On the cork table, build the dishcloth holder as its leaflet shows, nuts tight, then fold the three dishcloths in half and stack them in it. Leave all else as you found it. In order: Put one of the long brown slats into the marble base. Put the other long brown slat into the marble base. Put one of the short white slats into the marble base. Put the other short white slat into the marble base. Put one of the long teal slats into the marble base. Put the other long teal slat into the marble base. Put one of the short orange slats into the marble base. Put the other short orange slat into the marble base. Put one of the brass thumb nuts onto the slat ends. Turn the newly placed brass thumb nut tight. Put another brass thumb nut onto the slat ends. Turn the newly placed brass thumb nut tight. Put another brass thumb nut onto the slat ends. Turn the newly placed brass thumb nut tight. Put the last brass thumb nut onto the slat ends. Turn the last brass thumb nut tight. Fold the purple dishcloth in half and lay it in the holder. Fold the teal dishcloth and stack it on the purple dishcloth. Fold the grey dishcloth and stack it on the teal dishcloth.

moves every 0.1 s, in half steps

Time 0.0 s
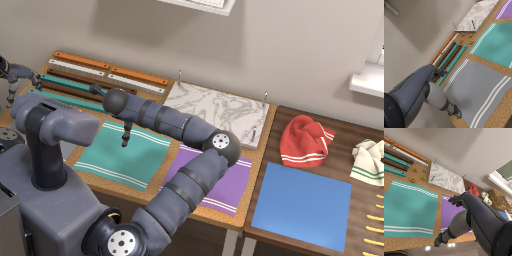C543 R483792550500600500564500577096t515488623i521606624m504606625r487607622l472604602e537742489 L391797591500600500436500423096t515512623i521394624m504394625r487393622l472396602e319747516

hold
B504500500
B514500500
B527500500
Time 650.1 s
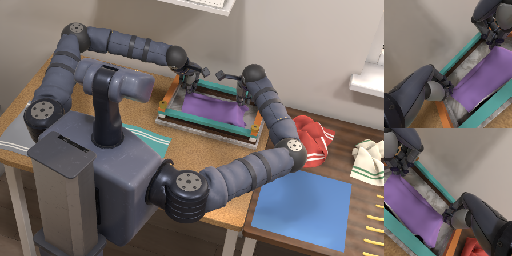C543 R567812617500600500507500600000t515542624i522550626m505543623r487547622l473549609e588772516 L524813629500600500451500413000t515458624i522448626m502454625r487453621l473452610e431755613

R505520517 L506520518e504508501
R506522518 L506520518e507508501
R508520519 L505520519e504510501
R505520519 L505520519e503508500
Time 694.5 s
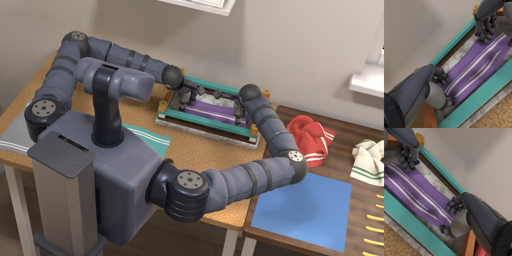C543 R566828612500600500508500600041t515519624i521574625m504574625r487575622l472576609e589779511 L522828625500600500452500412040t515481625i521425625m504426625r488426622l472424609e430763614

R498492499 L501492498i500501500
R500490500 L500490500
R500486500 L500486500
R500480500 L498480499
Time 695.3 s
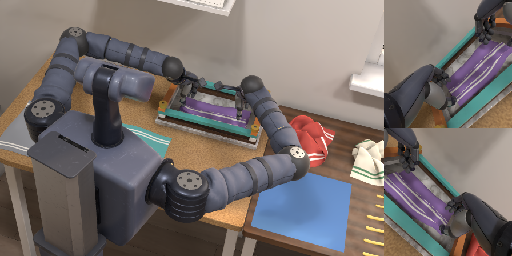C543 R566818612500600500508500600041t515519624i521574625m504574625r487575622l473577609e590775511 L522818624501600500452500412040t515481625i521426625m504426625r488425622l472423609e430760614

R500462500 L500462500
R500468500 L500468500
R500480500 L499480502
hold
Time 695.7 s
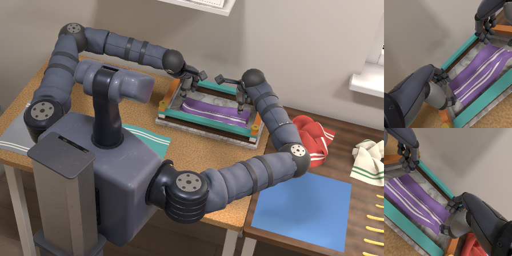C543 R566813612500600500508500600041t515519624i521574625m504574625r487575622l473577609e590773512 L522813625500600500452500412040t515481625i521426625m504426625r488425622l472423609e429755613

hold
hold
R500504500t500505500i500495500m500495500r500495500l500495500 L502504501t500494500i500505500m500505500r500505500l500505500
R500508503 L502508501
R502512504501500498500t500505500i500495500m500495500r500495500l500495500 L500512503i500505500m500505500r500505500l500505500
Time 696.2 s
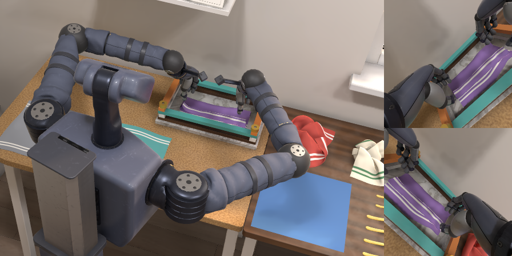C543 R566814612500600500508500600032t515523624i521570625m504570625r487571622l473573609e590773512 L522814625500600500452500412031t515476625i521430625m504430625r488430622l472428609e429756613

R502514504t499500500i500499500m500499500r500497500l500497500 L501514506t500496499m500501500r500503500l500503500
R502516504t500508498i500495499m500498499 L499516507503500500500t501487497i499506499m500503499
R503518505503500500500t500502500i500499500m500499500 L501520506t500496499i500502499m500501499
R503520505t501507498i500496499m500498499 L502522507503500500500t501491498i500505499m500504499
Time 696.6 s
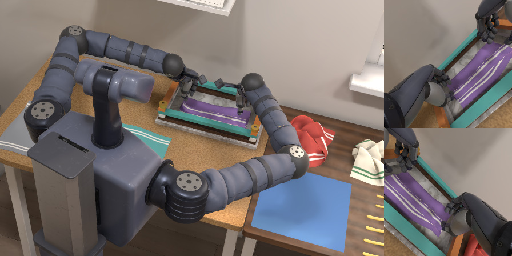C543 R567818614500600502508498600025t515527623i521567625m504568625r487569622l473571609e590775512 L522818626500600501452501412019t516468623i521435624m504432624r488432622l472430609e430758614

R505522504501502498500t500498501i500501500m500500501 L502520507t499507502i500497501m500500501
R503522505t500505499i500496499m500498499 L502520507501502498500
R502520504503500500500t501511497i500494498m500497499 L501520506503502500500i500497501
R502520501t500498501i500502501m499500500 L498522506503500500500
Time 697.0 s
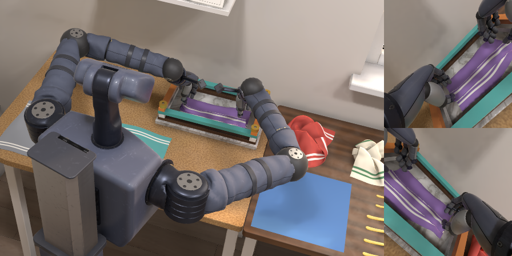C543 R568823615501600503509497600015t516534622i521562624m504566624r487569622l473571609e589777512 L522822628501600503451503413026t515474625i521432626m504432626r488432622l472430609e430761614

R500522500m500502501 L500522503
R500522500m500502501 L502522501
R500520500 L500522500
R500520500 L498520499
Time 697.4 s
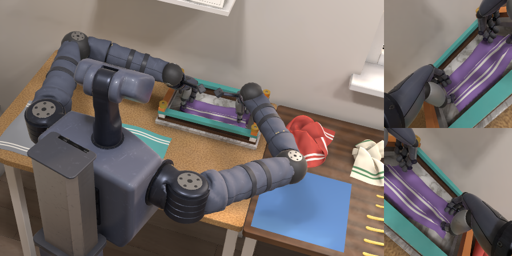C543 R568827615501600503509497600027t515526624i521568626m504568625r487569622l473571609e589779512 L522827628501600503452503413026t514474625i521432626m504432626r488432622l472430609e430764614

R500518500 L500516500e503500500
R500512500 L500512500
R500506500 L500508500
hold
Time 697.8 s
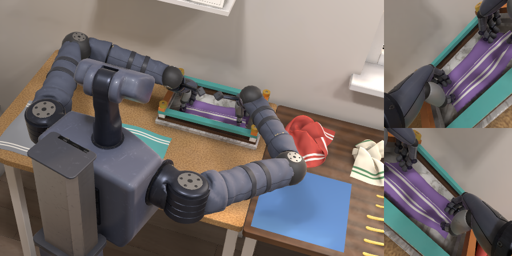C543 R568830615501600503509497600027t515526624i521568626m504568625r487569622l473571609e589781512 L522830628501600503452503413026t514474625i521432626m504432626r488432622l472430609e431764614

hold
R500500500
hold
Rt500505500i500495500m500496500r500495500l500496500 Lt501494500i500505500m500505500r500504500l500504500
R499500502t500506500i500494500m500495500l500495500 L502500501i500506500r500505500l500505500
R499500504i500494500m500495500r500494500l500495500 L503500502t500494500i500506500m500506500r500505500l500505500
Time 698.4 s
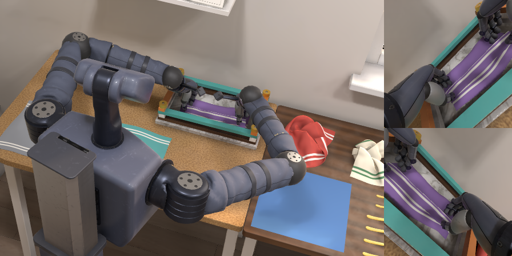C543 R568830615501600503509497600018t515531624i521563626m504564625r487564622l473567609e589781512 L523830629501600503452503413017t515469625i521437626m504436626r488436622l472434609e431764614

R501500506t500505500i500494500m500495500r500494500l500495500 L502500504t500494500i500506500m500506500r500505500l500505500
Rt500504500i500494500m500495500r500494500l500495500 L502500504t500495500i500506500m500506500r500505500l500505500
R499498504t500504500i500494500m500495500r500494500l500495500 L502500504t500495500i500506500m500506500r500505500l500505500
R501498506t500505500i500493500m500495500r500494500l500495500 L502500504t500494500i500506500m500506500r500505500l501505500
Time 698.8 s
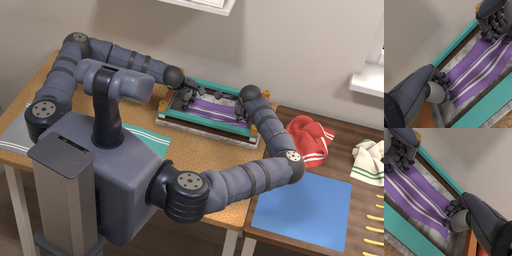C543 R568830616501600503509497600007t515535625i521557626m504558625r487557622l473561609e588781513 L523830629501600503452503413005t515464625i521444626m504443626r488441622l472439609e431764614

R501500506t500505500i500493500m500495500r500494500l500495500 L502500504t500494500i500506500m500506500r500505500l501505500
R502500504t500505500i500493499m500495500r501494500l500495500 L502500504t500494499i500507499m500506499r500505500l500505500
R500500503t500505500i500493498m500495500r501494500l500495500 Lt500493499i500507498m500506499r500505500l500505500
Rt500507500m500495500r500494500l500495500 L502500501t500493499i500507498m500506499r500505500l500505500
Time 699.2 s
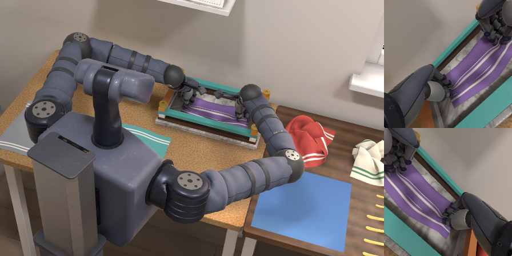C543 R568830617501600503509497600000t515538625i522552626m504552626r488550622l473555609e588781514 L523830630501600503452503413000t515461626i522447626m504449626r488447622l472446609e432764614

Rt500508499m500495500l500495500 Lt500491497i499506498m500502499r500507500l500506500
Rt500505498i499497499m500499499l500495500 L500500500t502479492i498512495m500505497r500505500
Rt501515495i498490497m500496498 Lt503469486i497518492m501508495
Rt503526489i498485494m501493496 Lt504466485i498518492
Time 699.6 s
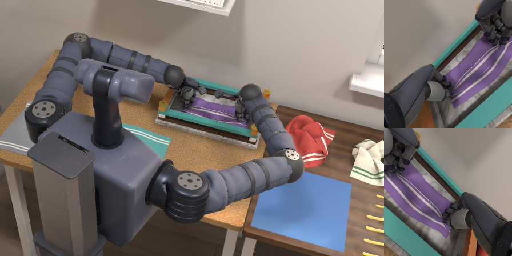C543 R568830617501600503509497600000t514539626i521551626m504551625r487547622l473549609e588781514 L524830630501600503452503413000t515461626i522450625m505450625r488453622l472451609e432764614

Rt504533485i498481492m501491496
hold
hold
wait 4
R500498500 L500498500
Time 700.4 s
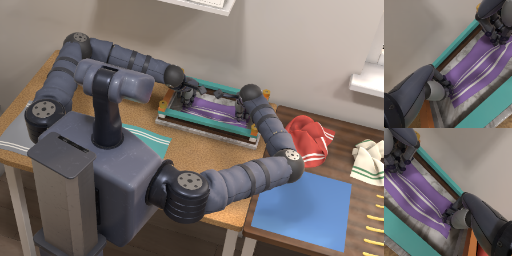C543 R568830617501600503509497600000t514540625i521550626m504550626r487547622l473549609e588781514 L524830630501600503452503413000t515459625i521448626m505449626r488453622l472451609e432764614

R500494500 L500494500
R500490500 L500490500
R500486500 L500486500
R500482500 L500482500
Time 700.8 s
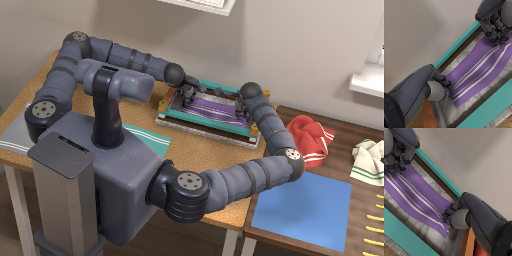C543 R568827617501600503509497600000t514540625i521550626m504550626r487547622l473549609e588780514 L524827630501600503452503413000t515459625i521448626m505449626r488453622l472451609e432764614

R500480500 L500480500
R500476500 L500476500
R498474499 L500474500
R498472499 L500472500
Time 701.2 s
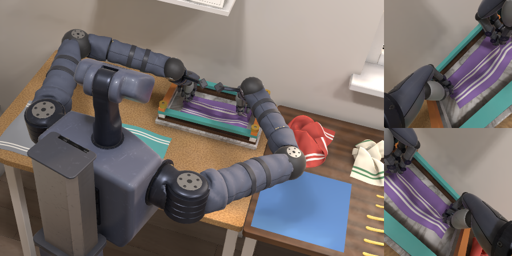C543 R568822617501600503509497600000t514540625i521550626m504550626r487547622l473549609e588778514 L524822630501600503452503413000t515459625i521448626m505449626r488453622l472451609e431761614

R501472498 L498472499
R501474498 L498474499
R500478500 L500478500
R500482500 L500482500
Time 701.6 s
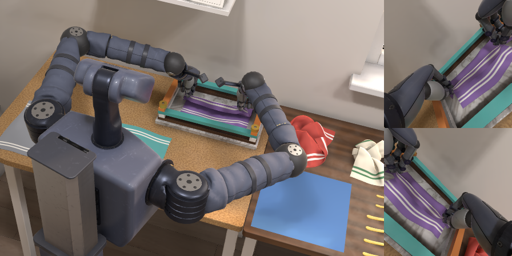C543 R568817617501600503509497600000t514540625i521550626m504550626r487547622l473549609e589775514 L523817630501600503452503413000t515459625i521448626m505449626r488453622l472451609e430759614

R500486500 L500486500e501486498
R500492500 L500492500
R500496500
L500500500
hold
L500498500
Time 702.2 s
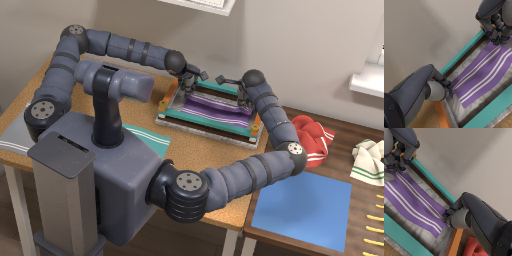C543 R568815617501600503509497600000t514540625i521550626m504550626r487547622l473549609e588774514 L523815630501600503452503413000t515459625i521448626m505449626r488453622l472451609e430757613

R500492500 L500492500
R500482503 L502484501
R500472503 L500472503
R500464503 L500462503
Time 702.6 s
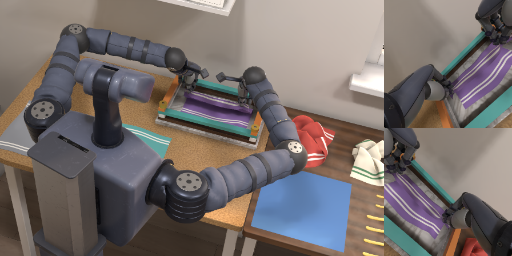C543 R568812617501600503509497600000t514540625i521550626m504550626r487547622l473549609e588772515 L524812631501600503452503413000t515459625i521448626m505449626r488453622l472451609e430756613

R500456503501500498500 L500454503
R500450503 L502452501
R498448499 L498450499
R498450493 L498450493e498470493
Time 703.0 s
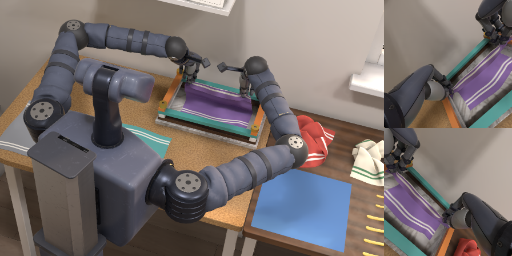C543 R568802618502600504509496600000t514540625i521550626m504550626r487547622l473549609e588767515 L524802631501600503452503413000t515459625i521448626m505449626r488453622l472451609e430752613

R496450486 L496448489
R495450483 L495450483
R495450483 L495452481
R494450482 L494452482
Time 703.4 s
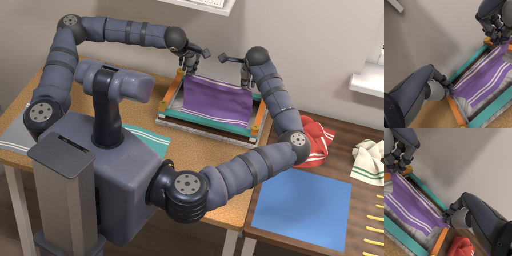C543 R567791614502600504509496600000t514540625i521550626m504550626r487547622l473549609e588762514 L523791628501600503452504413000t515459625i521448626m505449626r488453622l472451609e429746611

R495452481 L494450482
R495452481 L495452481
R495454478 L496454476
R496456473 L496456473e499470489
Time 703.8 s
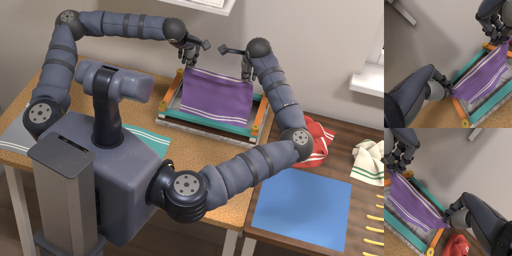C543 R566780610502600504509496600000t514540625i521550626m504550626r487547622l473549609e589758512 L522780623501600503452504413000t515459625i521448626m505449626r488453622l472451609e428741610

R494458469 L492458471
R494460469 L495460468
R496466466 L496466466
R499472463 L500472462
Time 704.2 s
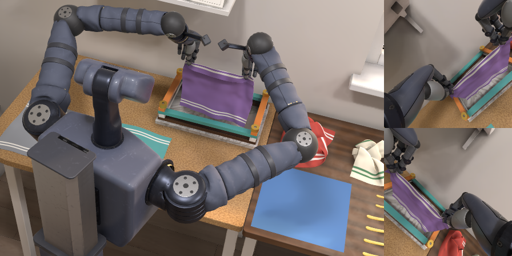C543 R565772603502600504509496600000t514540625i521550626m504550626r487547622l473549609e590754508 L521772616501600503452504413000t515459625i521448626m505449626r488453622l472451609e428735607

R505484455 L504484457
R506494451 L506494451
R510500449 L508500448
R510502452 L510502452
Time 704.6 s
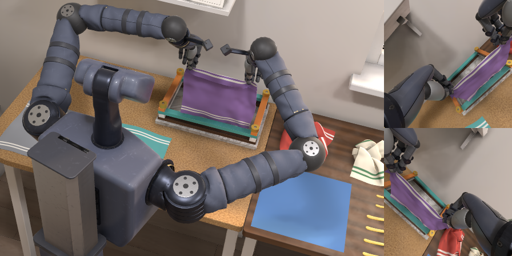C543 R566770593502600504509496600000t514540625i521550626m504550626r487547622l473549609e594754499 L522770606501600503452504413000t515459625i521448626m505449626r488453622l472451609e432733606

R509512456 L512510456
R511520460 L511520460
R512526469 L512528469e518498497
R511528476 L510528477
